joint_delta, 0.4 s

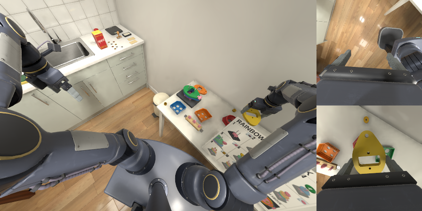R joints 0 38 -29 76 -2 61 -24, 525 -398 177, 0 -1 -100, 4 -100 1, 94. L joints 49 -23 -4 96 -14 91 -55, 150 469 412, 0 0 -100, 0 -100 0, 110. Torso joints 590. Base. Camera 36 25 750, 49 20 -85, 37 -93 0

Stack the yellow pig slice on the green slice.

R395538537490479513470490 L500500500498500502499500 T499 B500500500
